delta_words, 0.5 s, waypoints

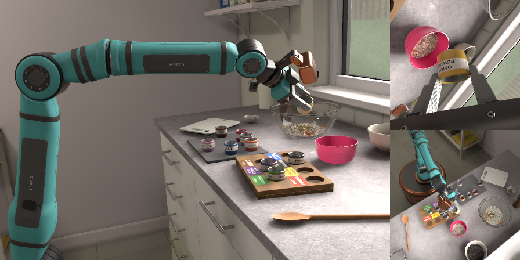R 306 222 1122, 74 61 27, 17 -56 81, 43. Camera 410, -2 25 97, 100 7 0

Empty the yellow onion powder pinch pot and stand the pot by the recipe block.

R left 33 down 74 near 117 tipnear 34 cw 1 tipleft 4 close 7
